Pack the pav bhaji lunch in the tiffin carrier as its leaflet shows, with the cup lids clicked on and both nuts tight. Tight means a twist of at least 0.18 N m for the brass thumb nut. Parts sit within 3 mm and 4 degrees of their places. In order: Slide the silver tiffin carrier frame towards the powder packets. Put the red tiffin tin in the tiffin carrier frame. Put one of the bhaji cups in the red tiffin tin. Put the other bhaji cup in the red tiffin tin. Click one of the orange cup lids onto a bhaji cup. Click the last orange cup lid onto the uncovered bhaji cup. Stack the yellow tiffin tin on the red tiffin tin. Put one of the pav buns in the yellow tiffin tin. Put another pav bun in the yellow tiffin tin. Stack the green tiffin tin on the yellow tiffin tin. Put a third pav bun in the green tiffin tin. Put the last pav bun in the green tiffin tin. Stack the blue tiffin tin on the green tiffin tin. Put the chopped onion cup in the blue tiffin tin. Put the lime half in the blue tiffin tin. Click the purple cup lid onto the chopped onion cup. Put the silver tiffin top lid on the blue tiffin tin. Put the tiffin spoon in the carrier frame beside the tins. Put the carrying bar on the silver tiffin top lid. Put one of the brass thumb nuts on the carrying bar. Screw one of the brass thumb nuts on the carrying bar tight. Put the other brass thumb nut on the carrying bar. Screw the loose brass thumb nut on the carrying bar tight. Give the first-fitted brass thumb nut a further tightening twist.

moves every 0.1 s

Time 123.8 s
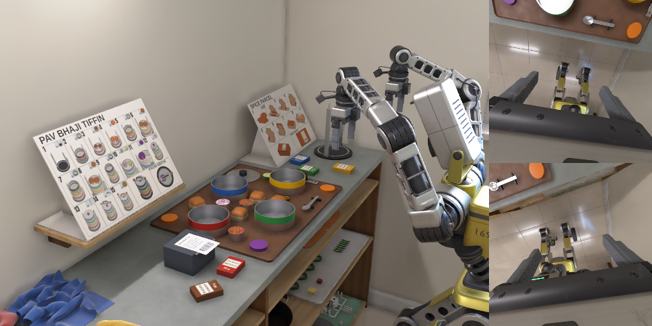C522 R637653729500600500555500583110e700633732 L581657667500600500555500583110e604626603

hold
R500498500 L500498500
R500494500e500494500 L500494500e500494500
R500489500e500488500 L500489500e500488500
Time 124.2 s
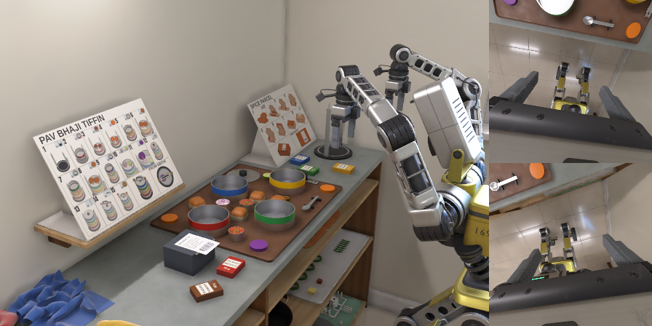C522 R637651729500600500555500583110e700632732 L581655667500600500555500583110e604626603

R500484500e500483500 L500484500e500483499
R500479500e499480500 L500479500e500481500
R500474500e498478498 L500475500e500479502
R500476500e499478498 L500476500e500480502
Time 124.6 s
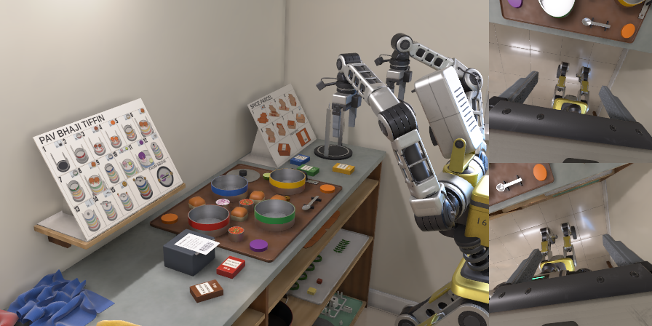C522 R637641729500600500555500583110e700623732 L581645667500600500555500583110e604617604

R500479500e500480500 L500479500e500480501
R500480500e500480500 L500480500e500480500
R500480500e500480500 L500480500e500480500
R500481500e501480501 L500481500e500480499
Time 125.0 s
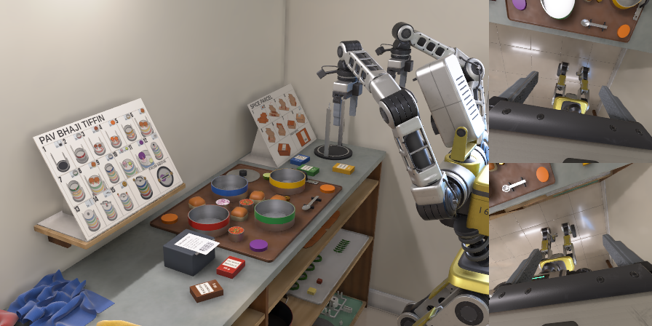C522 R637632729500600500555500583110e700614731 L581636667500600500555500583110e604608604

R500481500e501480501 L500481500e500479499
R500480500e500480500 L500480500e500479500
R500479500e500480500 L500479500e500480500
R500480500e500480500 L500479500e500480500
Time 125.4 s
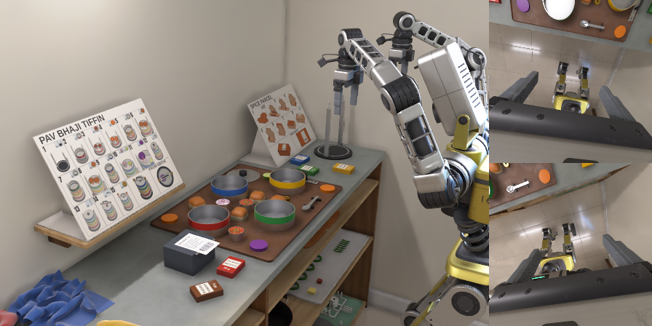C522 R637624729500600500555500583110e700605731 L581628667500600500555500583110e604599604

R500481500e500480500 L500480500e500480500
R500481500e501480500 L500481500e500480500
R500480500e500480500 L500481500e500480500
R500479500e500480500 L500480500e500480500
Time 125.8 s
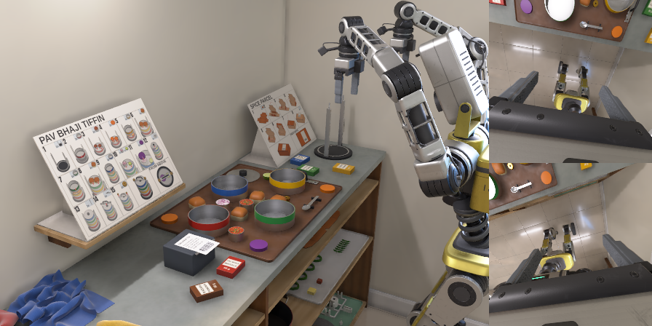C522 R637614729500600500555500583110e700596731 L581618667500600500555500583110e604590604

R500480500e500480500 L500480500e500480500
R500481500e501480501 L500481500e500480500
R500484500e502481502 L500484500e500480498
R500489500e502484503 L500488500e499483497
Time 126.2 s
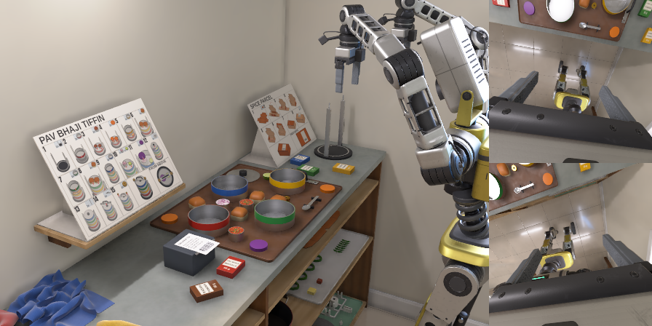C522 R637607729500600500555500583110e700587732 L581611667500600500555500583110e604581603

R500495500e501492502 L500494500e500491498
hold
R500499500
hold
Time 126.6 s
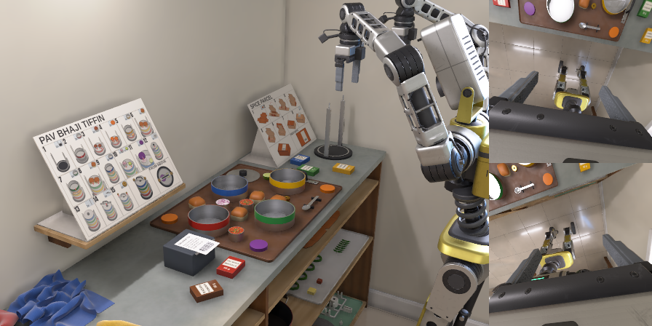C522 R637606729500600500556500583110e700585732 L581609667500600500555500583110e604579603

hold
hold
B503500496
B509500485
B518500470
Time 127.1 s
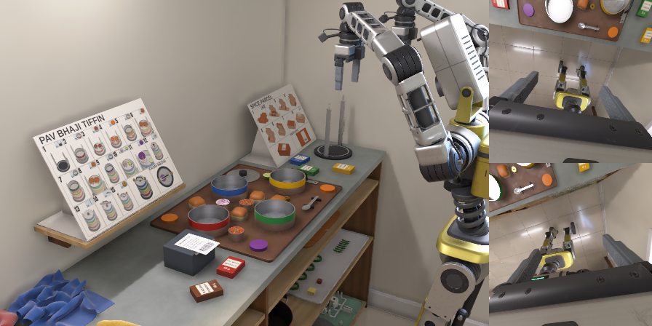C522 R637605729500600500556500583110e701585733 L580609668500600500556500583110e602579605

B527499455
R499501502 L499501503 B534498444
R500501502 B538498436
B541497432
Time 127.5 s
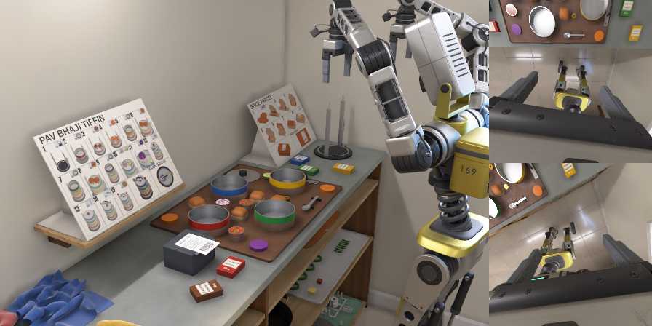C522 R642606744500600500570500572110e705585736 L576610694500600500570500572110e587579627

B541497431
B540497433
B536498438
B531499447
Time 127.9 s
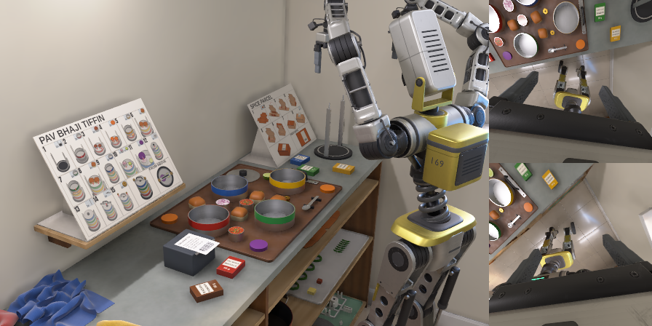C522 R652606761500600500583500556110e712585740 L576610725500600500583500556110e573579657

B524499459
B516499473
B507500488
R500499498 L500499498
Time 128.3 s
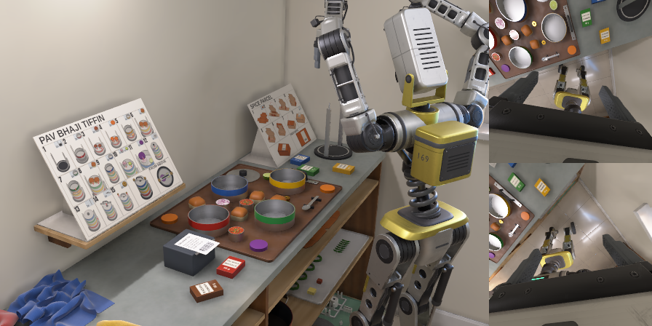C522 R657606768500600500588500548110e715585741 L578610739500600500588500548110e569579671

L499499497
hold
hold
hold
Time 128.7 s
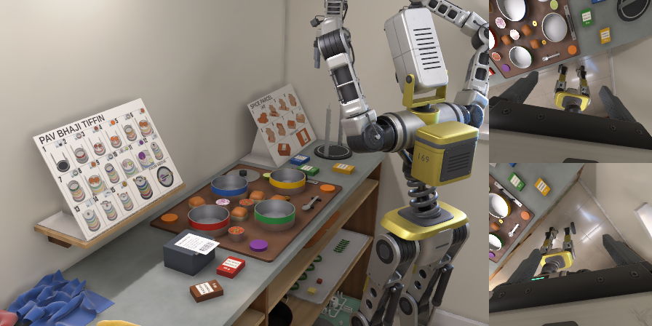C522 R657606767500600500588500548110e714585740 L578609738500600500587500548110e569579670

B500500504
B500500512
B500500522
R499500500 L499500500 B500500533
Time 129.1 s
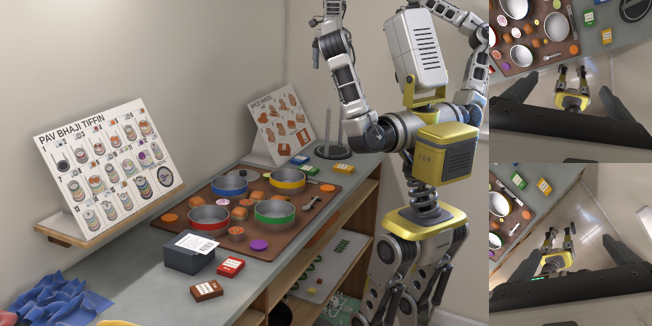C522 R654606767500600500586500550110e712585743 L577609736500600500586500551110e569579668

B500500542
L499500499 B500500550
B500500557
R499500500 B500500564
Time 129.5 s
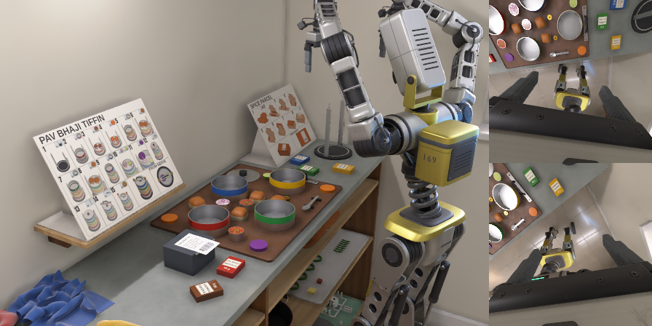C522 R638606766500600500577500564110e699585751 L566609723500600500577500564110e570579655

B500500569
L500500499 B500500573
B500500576
B500500578
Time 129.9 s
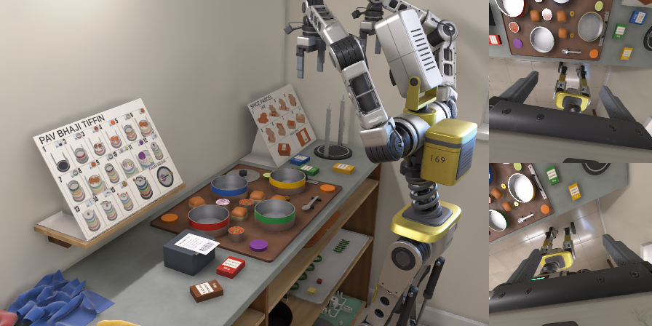C522 R615606761500600500561500579110e679585760 L555609703500600500561500580110e574579637

B500500578
B500500577
B500500574
B500500570
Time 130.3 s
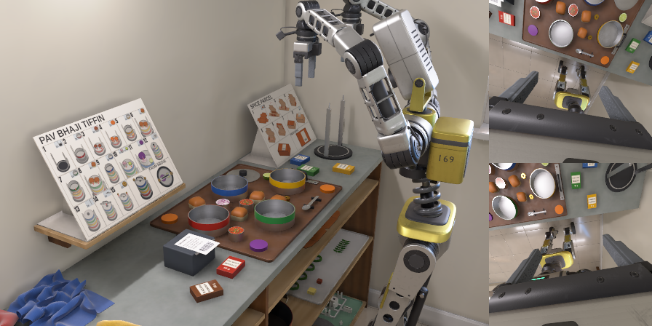C522 R594606750500600500540500591110e656585765 L549609679500600500540500592110e583579620

B500500565
B500500559
B500500552
B500500544
